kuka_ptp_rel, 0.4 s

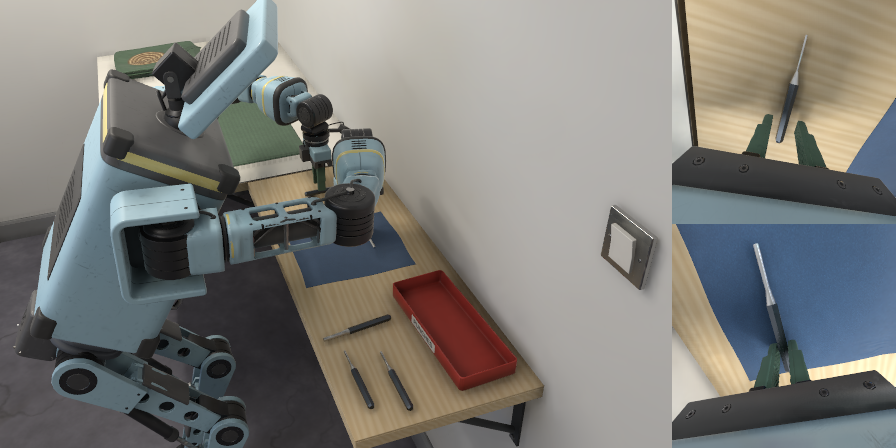R joints 117 1 -90 76 86 -89 165, 516 60 30, 0 0 -100, -100 0 0, 13. L joints 117 56 -89 115 86 -89 60, 468 265 35, 0 0 -100, 2 -100 0, 32. Torso joints 338. Base. Camera 119 -1259 936, 21 81 -55, 96 -28 -5

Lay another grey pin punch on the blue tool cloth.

R: PTP_REL {A1 -0.08, A2 -0.17, A3 -2.05, A4 -0.48, A5 0.41, A6 2.03, A7 -0.16}
R: GRIP(11.4)
L: PTP_REL {A1 -1.99, A2 -0.25, A3 -0.99, A4 -0.87, A5 -2.11, A6 1.98, A7 -0.47}
